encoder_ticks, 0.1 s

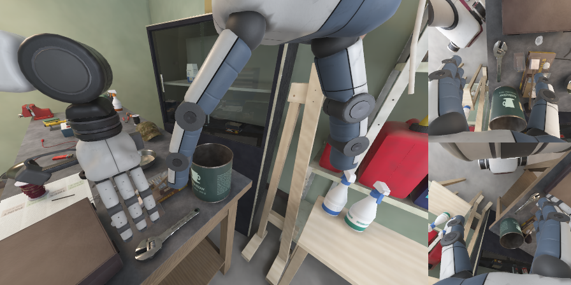R joints 140 20 114 104 138 111 -168, 315 -45 373, 0 0 -100, 0 100 0, 126, tips 0 -75 145, 23 74 147, 0 74 147, -23 74 147. L joints 159 43 58 124 -50 -79 -71, 409 176 205, 0 0 -100, 73 68 0, 126, tips 0 75 145, 23 -73 147, 0 -73 147, -23 -73 147. Torso joints 157. Camera 205 0 444, 88 0 -47, 0 -100 0
3642,2273,3348,3233,3616,3308,135,126,0,-75,145,23,74,147,0,74,147,-23,74,147,3862,2533,2709,3463,1478,1144,1241,126,0,75,145,23,-73,147,0,-73,147,-23,-73,147,157

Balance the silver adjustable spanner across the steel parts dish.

3640,2274,3347,3235,3615,3308,135,126,0,-75,145,23,74,147,0,74,147,-23,74,147,3815,2543,2714,3495,1428,1172,1273,107,0,63,145,23,-61,147,0,-61,147,-23,-61,147,157
